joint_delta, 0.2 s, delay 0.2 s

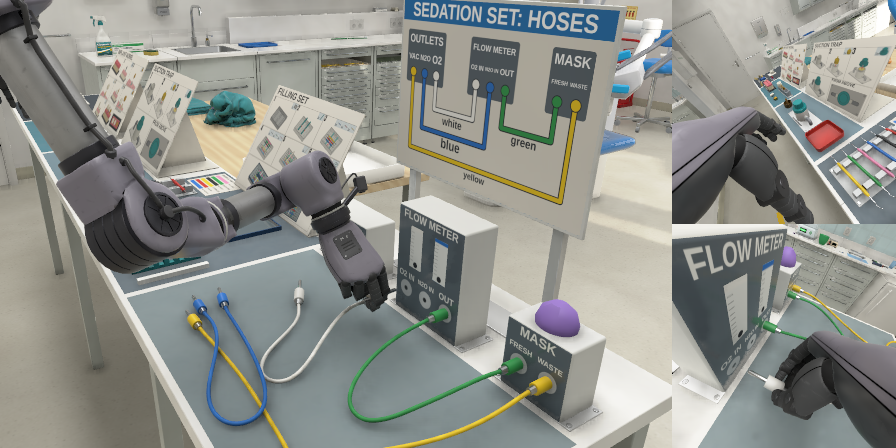R joints -2 30 86 -1 -88 131, 382 -571 928, 33 -2 -94, -55 -81 -18, 10, tips 16 36 123, 22 62 125, 5 60 125, -12 43 56, -28 40 51. L joints 15 -2 116 -23 -93 43, 516 321 1141, 20 -10 -97, -66 -75 -6, 96, tips 15 12 123, 26 -105 124, 5 -106 125, -16 -106 122, -40 -102 103. Torso joints 627. Base. Camera -436 -866 1430, 84 37 -39, 40 -92 0

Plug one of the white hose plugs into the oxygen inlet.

R556506437524500444490t503514495i499491497m500496498r500500500l500500500 B500500500
